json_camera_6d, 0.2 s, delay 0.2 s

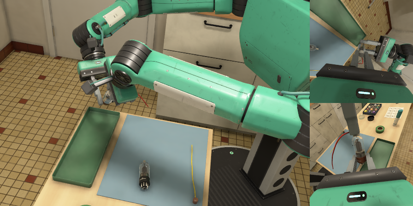R -140 -11 951, 30 94 -17, -91 22 -36, 29. L -113 -30 876, -32 27 91, -30 -94 17, 17. Camera 755, 8 -76 -64
{"right": {"position": [-0.140, -0.011, 0.951], "rotation": [0.302, -0.259, -0.918, -0.906, 0.221, -0.360], "gripper": 0.029}, "left": {"position": [-0.113, -0.030, 0.876], "rotation": [-0.899, 0.222, -0.377, -0.303, -0.938, 0.170], "gripper": 0.017}}

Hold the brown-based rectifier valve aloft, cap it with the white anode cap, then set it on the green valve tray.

{"right": {"position": [-0.137, -0.013, 0.943], "rotation": [0.302, -0.273, -0.913, -0.905, 0.220, -0.365], "gripper": 0.000}, "left": {"position": [-0.109, -0.032, 0.871], "rotation": [-0.900, 0.223, -0.374, -0.304, -0.937, 0.173], "gripper": 0.000}}
